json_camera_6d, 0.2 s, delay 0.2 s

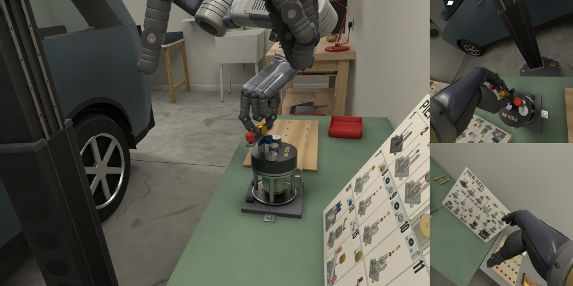R 4 -70 250, 8 90 42, 99 -4 -11, 96, tips 15 -12 123, 21 106 124, 4 106 125, -13 107 122, -28 104 102. L 98 -38 671, 8 90 42, 93 -22 28, 17, tips 15 -30 124, 24 -62 125, 6 -62 125, -10 -40 64, -21 -39 58. Base. Camera 1288, -8 -91 -42
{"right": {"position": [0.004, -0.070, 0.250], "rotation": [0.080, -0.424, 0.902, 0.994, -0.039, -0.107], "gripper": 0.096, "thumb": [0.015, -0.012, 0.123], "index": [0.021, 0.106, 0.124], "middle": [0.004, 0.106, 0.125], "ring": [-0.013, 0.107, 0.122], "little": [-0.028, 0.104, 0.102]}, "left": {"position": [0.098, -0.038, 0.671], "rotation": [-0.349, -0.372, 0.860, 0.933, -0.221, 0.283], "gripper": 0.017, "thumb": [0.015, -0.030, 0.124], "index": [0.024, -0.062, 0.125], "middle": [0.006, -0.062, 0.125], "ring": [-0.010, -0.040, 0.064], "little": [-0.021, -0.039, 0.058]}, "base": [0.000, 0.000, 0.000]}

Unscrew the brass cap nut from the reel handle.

{"right": {"position": [0.004, -0.071, 0.251], "rotation": [0.080, -0.424, 0.902, 0.994, -0.039, -0.107], "gripper": 0.096, "thumb": [0.015, -0.012, 0.123], "index": [0.021, 0.106, 0.124], "middle": [0.004, 0.106, 0.125], "ring": [-0.013, 0.107, 0.122], "little": [-0.028, 0.104, 0.102]}, "left": {"position": [0.098, -0.038, 0.672], "rotation": [-0.936, -0.073, 0.345, 0.343, -0.421, 0.840], "gripper": 0.002, "thumb": [0.016, -0.040, 0.121], "index": [0.023, -0.056, 0.124], "middle": [0.006, -0.057, 0.123], "ring": [-0.010, -0.040, 0.059], "little": [-0.020, -0.039, 0.055]}, "base": [0.000, 0.000, 0.000]}
